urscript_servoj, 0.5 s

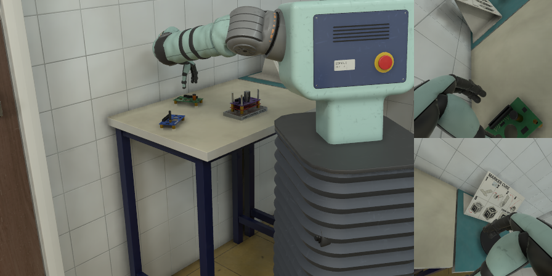R joints 119 67 -80 120 -126 98 -129, 466 -115 342, 0 0 -100, 100 0 0, 81, tips 13 -10 103, 18 89 104, 3 90 105. L joints 64 53 -47 54 107 -63 -12, 664 331 78, 0 0 -100, -84 55 0, 68, tips 13 1 105, 20 -80 105, 5 -80 105. Torso joints 233. Base. Camera -1173 511 563, 93 -12 -36, -14 -99 -3
servoj([2.0788, 1.1726, -1.3942, 2.0925, -2.2063, 1.7070, -2.2531]) # right
rq_move(0) # right
set_thumb([0.013, -0.010, 0.103]) # right
set_index([0.018, 0.089, 0.104]) # right
set_middle([0.003, 0.090, 0.105]) # right
servoj([1.1140, 0.9261, -0.8222, 0.9511, 1.8654, -1.0933, -0.2099]) # left
rq_move(40) # left
set_thumb([0.013, 0.001, 0.105]) # left
set_index([0.020, -0.080, 0.105]) # left
set_middle([0.005, -0.080, 0.105]) # left
set_torso([0.233])
set_base([0.000, 0.000, 0.0000])

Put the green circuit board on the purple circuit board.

servoj([1.0695, 0.8471, -0.8044, 0.8441, 1.8447, -1.0265, -0.3275]) # left
rq_move(39) # left
set_index([0.020, -0.079, 0.106]) # left
set_middle([0.005, -0.079, 0.105]) # left
set_base([0.000, 0.000, -0.0001])
